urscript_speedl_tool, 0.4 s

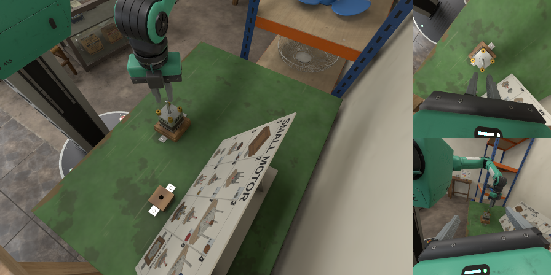R -469 288 141, 65 7 75, 70 -42 -57, 110. L -112 437 375, 1 100 0, 100 -1 6, 20. Base. Camera 617, 0 87 50, 100 0 0

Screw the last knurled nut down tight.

speedl(in_tool([0.001, -0.001, 0.001, 0.00, 0.00, 0.00]), a=5) # right
rq_move(0) # right
speedl(in_tool([0.211, -0.075, -0.010, 0.00, 0.00, 0.00]), a=5) # left
rq_move(115) # left
set_base([0.000, 0.000, 0.000])
